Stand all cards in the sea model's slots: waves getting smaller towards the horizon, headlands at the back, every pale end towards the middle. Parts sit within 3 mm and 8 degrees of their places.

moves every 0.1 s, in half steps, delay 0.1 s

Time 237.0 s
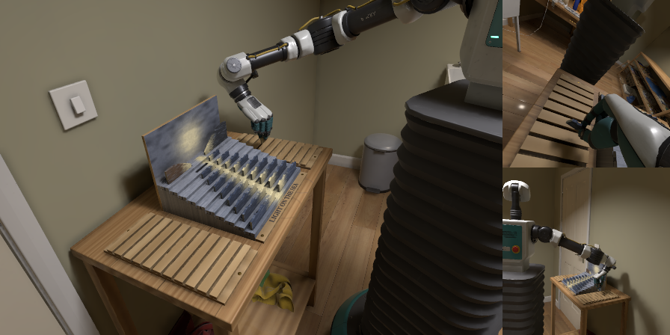C531 R503608480504599513576505435000t515539625i517555626m506544568r490541561l478540555e555536498

R468468450547552510500
R464470449543558515500
R459470445542566519500
R457474443538570525500
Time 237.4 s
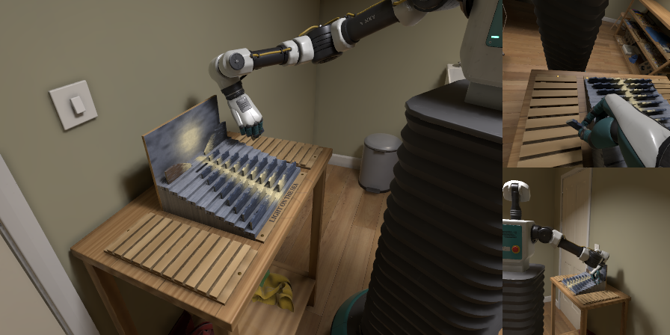C531 R495601470508590543542536417000t515539625i517555626m506544568r490541561l478540555e553544491

R459478443532570527500
R459482445529570532500
R459484445525570534500
R460486447519570537500t501505498i500495498
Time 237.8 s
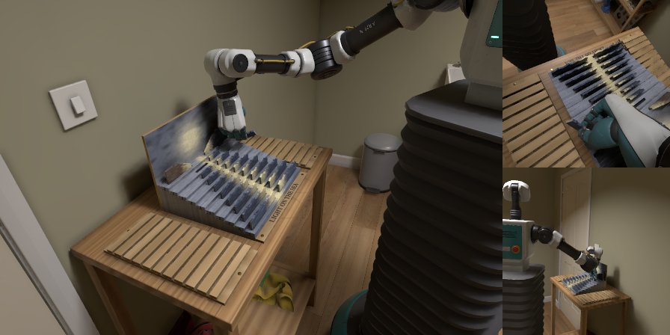C531 R488598461514582555499556417000t515539625i517555626m506544568r490541561l478540555e552551485

R462488449515568539500t501506498i500493498m500500499r500501499
R462488453511568539500t501507498m500501498l500501499
R464488453509568541500i501492498r500501498
R464488455505568542500m500501498l500501498
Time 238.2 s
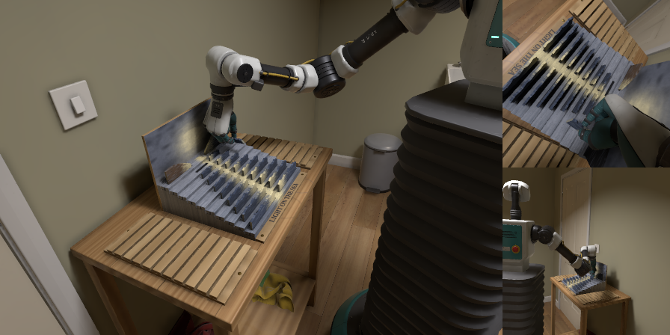C531 R479595451520582554443554439000t515539624i516555626m506544567r490542559l478541554e552563470

R466490455503568542500i501492497m500500498r500501498
R466490457499568542500
R469490460499566540500
R467488463497564540500
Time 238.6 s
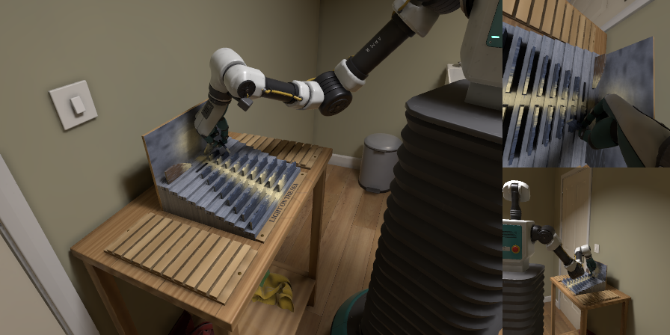C531 R472594442519588544409533474000t515539625i516555626m506544565r490543558l478541552e553570456

R467488463495564539500
R469488464495564539500
R469488466495566539500
R474488472497566538500
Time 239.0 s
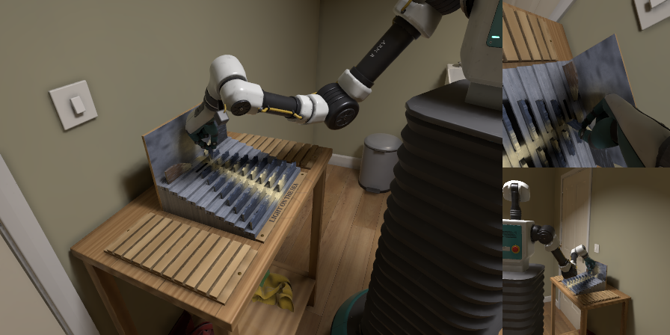C531 R465593434513593534402508516000t515539625i516555626m506544565r490543558l478541552e553573441

R480488480497564536500
R489498487498550528500
R496514494499528518500t501506498i501494498
R500520500t501505499i501496499m500500501r500499501
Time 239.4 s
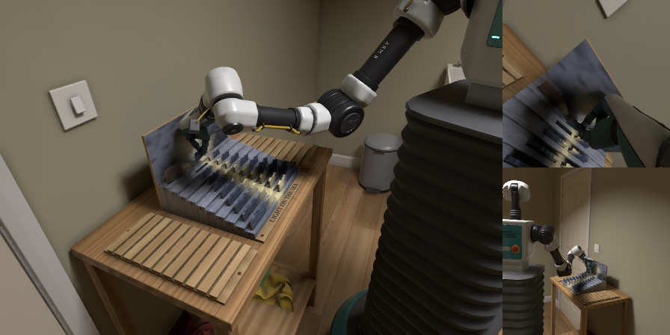C531 R461593431505596529413490548000t515539624i516555626m506544565r490543558l478541552e552573431

Rm500500502l501499501
R504500500r500499502l501499502
hold
hold
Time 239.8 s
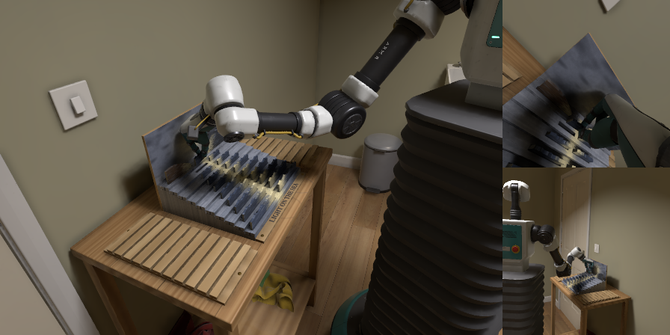C531 R461595431505596529413490549000t515540625i516556626m506544567r490541560l479540554e553573431

R502508496513502493500
R499518492523504486500
R501518490519504488500
R502510494
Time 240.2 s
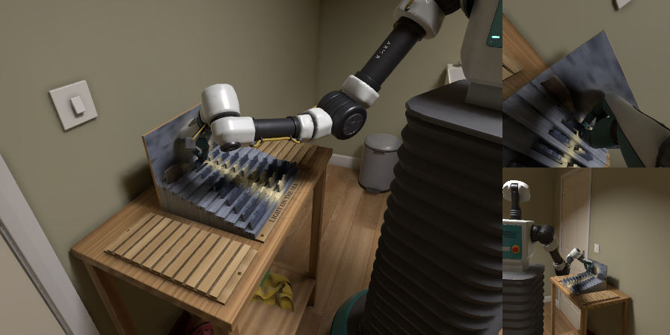C531 R461598430512591539413490549000t515540625i516556626m506544567r490541560l479540554e551571426

R502506500
R504506502
R504508502
R502506498
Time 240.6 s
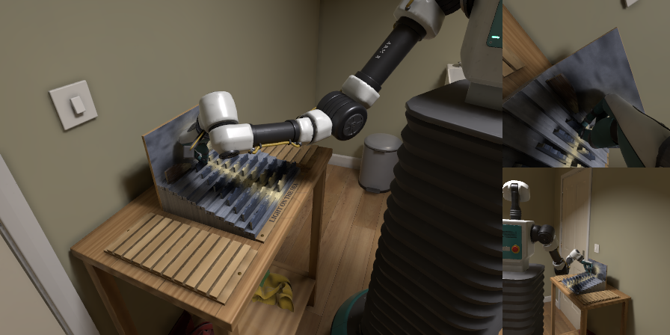C531 R462600431512591539414490549000t515540625i516556626m506544567r490541560l479540554e552572426

R500502494
R499498492498500500500
R502498498488500505500
R506500504481500510500
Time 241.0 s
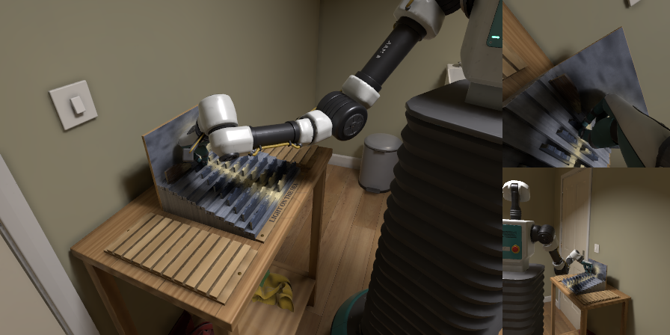C531 R461601430511592537414490550000t515540625i516556626m506544567r490541560l479540554e552572426

R507500509475500514500
R507500509475500514500
R506498505483500509500
hold
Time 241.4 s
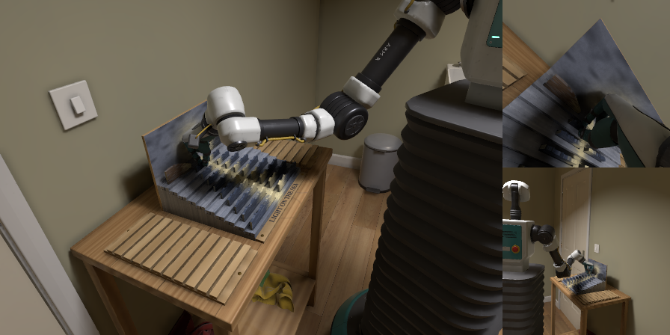C531 R462602431503597522415491551000t515539625i517556626m506544567r490541560l479540554e555575434

hold
R502496498500500500500
R502496500
hold
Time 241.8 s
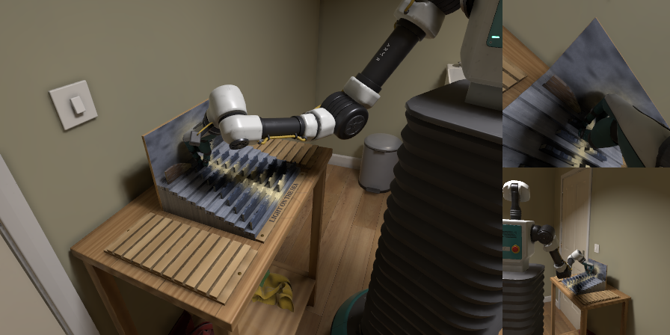C531 R461602431503598521414491551000t515539625i517556626m506544567r490541560l479540554e555575434

Rt500502499i500497499
Rt500501500i500501500
Rt500498500i500502500
Rt500496500i500504500
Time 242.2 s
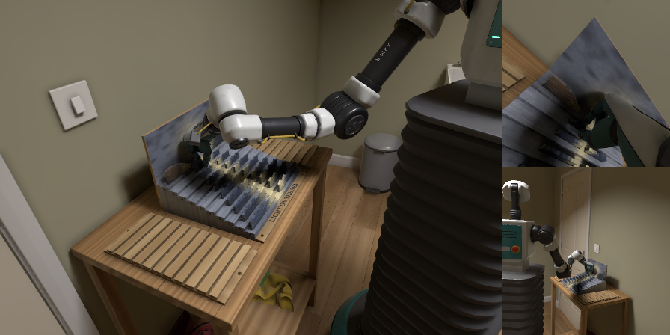C531 R462602431503598521414491551000t515539625i516556626m506544567r490541560l479540554e555575434

Rt500493500i499507500m500500502r500500502l500500501
Ri499507500r500499503l500499502
Rt500497500i498507500m500500502r500498503l500498503
Rm500500502r500499503
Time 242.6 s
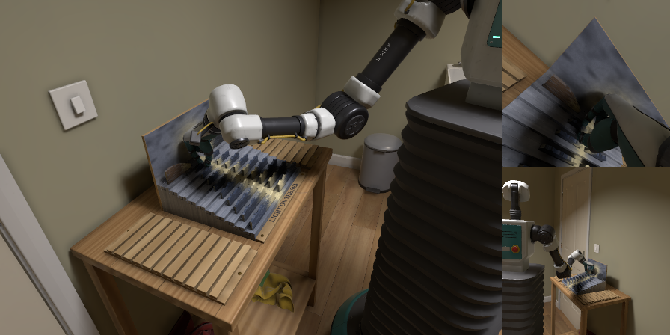C531 R462602431503598521414491551004t515532625i516559625m506545569r491540563l479539556e555575434

Ri498506501m500500502l500500502
R498496500i499506501m500500502r500500502
R500486502500500502500m500500502l501500501
R502472502498498506500i498507502m500500502r500500502l501500501
R521464506499496514500i499505501
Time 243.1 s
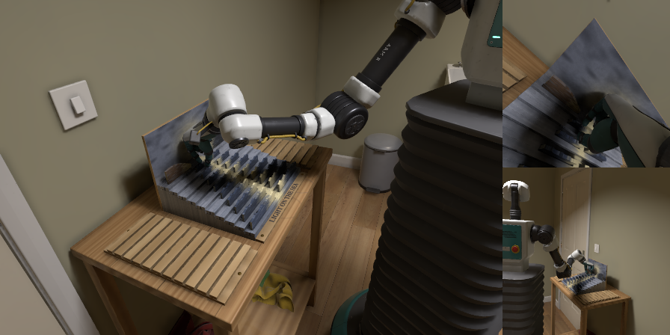C531 R461600431502598521415491551006t515532625i515563625m506545572r491540565l479539559e555575435

R551462510502494524500i500498500m500499501
R586464519504494530500i501495500m500499501
R610464525502494530500
R629462530502494528500m500500501
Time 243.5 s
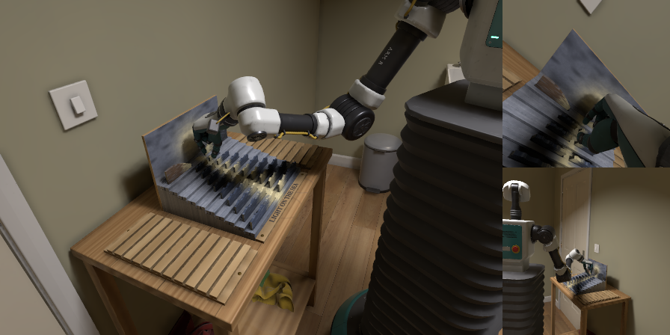C531 R471594434486596522415476547006t515532625i515563626m506544574r491540566l479539559e571582445

R639464533502494526500i500499499
R645464534500494522500
R645464536499492518500
R625468532499492514500
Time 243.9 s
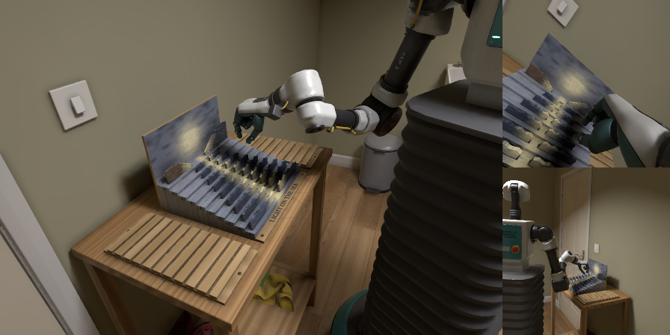C531 R498587440468592522419462544005t515532625i516560625m507544574r491540566l479539559e597584462

R594476522499494508500
R555484512498496504500
R524492502
R504498498
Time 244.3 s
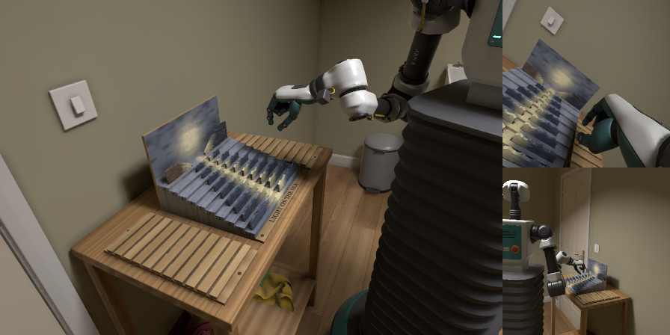C531 R514582445462590519419457541005t515532625i516561625m507544574r491540566l479539559e611581470

hold
hold
hold
hold
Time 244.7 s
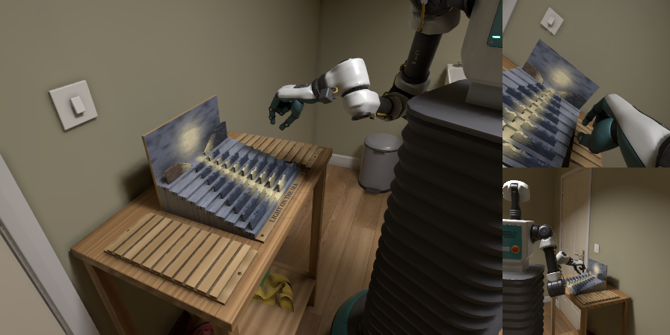C531 R514582445462591519419458541005t515532625i516561625m507544574r491540566l479539559e611581470

R500498496
R498500494
hold
hold
hold
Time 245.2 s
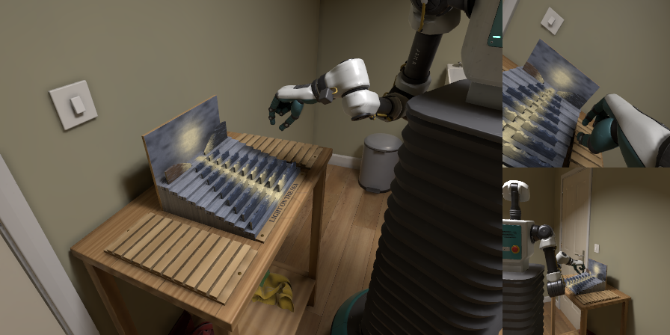C531 R514583445462591519419458541005t515532625i516561625m507544574r491540566l479539559e611581469

Rt500494499i499506500
Rt500484499i499516500
hold
Rt500490500
hold
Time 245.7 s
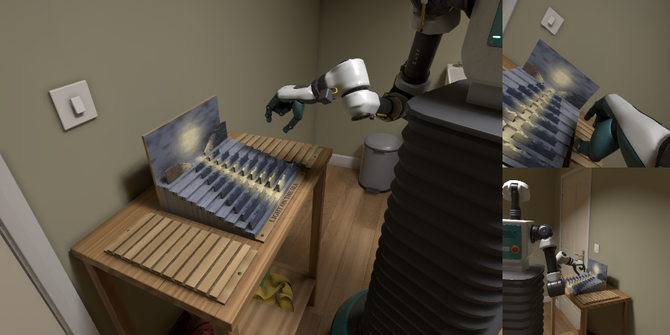C531 R514583445462591519419458541027t515518624i515576625m507544574r491540566l479539559e611581469

hold
hold
hold
hold
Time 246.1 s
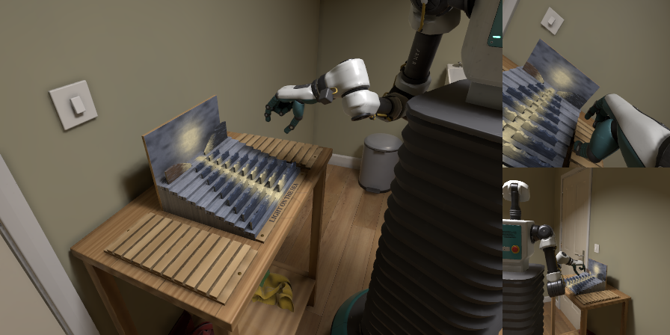C531 R514583445462591519419458541029t515517624i515576625m507544574r491540566l479539559e611581469

hold
hold
hold
hold
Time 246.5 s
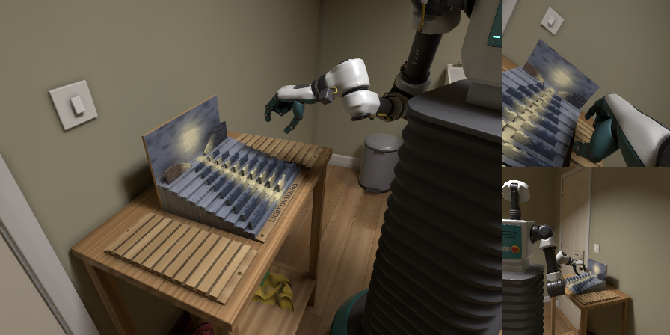C531 R514583445462591519419458541029t515517624i515576625m507544574r491540566l479539559e611581469

done
